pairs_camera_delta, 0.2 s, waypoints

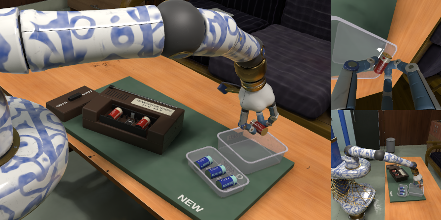R 256 38 1163, 27 68 68, 82 -53 22, 15, tips 0 -27 146, 8 7 143, -2 8 145. Base. Camera 1164, 10 -84 -53

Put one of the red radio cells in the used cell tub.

position x=-3 y=+21 z=+12 rotation rx=-0.4 ry=-0.9 rz=-0.7 grip=-3 thumb thumb_x=+0 thumb_y=+27 thumb_z=-13 index index_x=-20 index_y=-14 index_z=-16 middle middle_x=+25 middle_y=-21 middle_z=-25 | base forward=+0 left=+0 turn_left=+0.0
